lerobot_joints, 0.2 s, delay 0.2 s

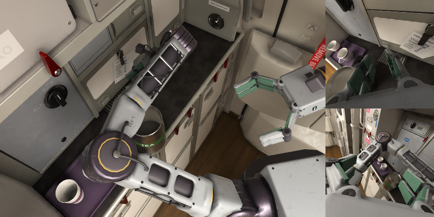R joints 102 7 -47 119 -87 60 30, 190 225 424, -9 92 -38, 100 9 0, 112. L joints -26 126 36 111 84 -111 -60, 497 473 194, 1 72 -70, 100 -5 -3, 38. Torso joints 498. Camera -32 418 906, 49 -3 -87, -16 -98 -6
{"right_j1.pos": 101.7, "right_j2.pos": 7.4, "right_j3.pos": -47.2, "right_j4.pos": 118.7, "right_j5.pos": -87.3, "right_j6.pos": 59.9, "right_j7.pos": 30.3, "right_grip.pos": 100, "left_j1.pos": -26.1, "left_j2.pos": 125.5, "left_j3.pos": 36.3, "left_j4.pos": 111.5, "left_j5.pos": 83.6, "left_j6.pos": -110.5, "left_j7.pos": -59.6, "left_grip.pos": 34, "t1.pos": 497.7}

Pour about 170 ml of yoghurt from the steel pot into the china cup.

{"right_j1.pos": 101.6, "right_j2.pos": 7.3, "right_j3.pos": -47.2, "right_j4.pos": 118.8, "right_j5.pos": -87.4, "right_j6.pos": 59.8, "right_j7.pos": 30.4, "right_grip.pos": 100, "left_j1.pos": -26.4, "left_j2.pos": 132.8, "left_j3.pos": 28.5, "left_j4.pos": 105.7, "left_j5.pos": 94.6, "left_j6.pos": -109.2, "left_j7.pos": -46.1, "left_grip.pos": 31, "t1.pos": 497.7}
